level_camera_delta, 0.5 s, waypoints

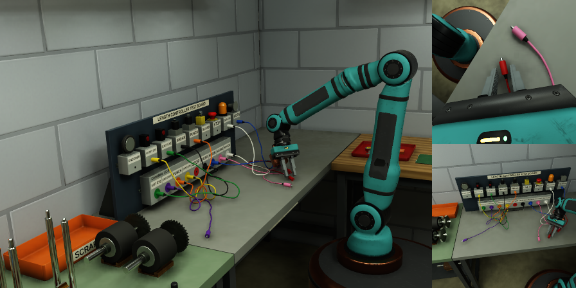R 281 641 1949, 14 86 -48, -96 0 -28, 26. Camera 668, -1 25 97, 100 5 0

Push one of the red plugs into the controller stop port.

R500479500500501500506
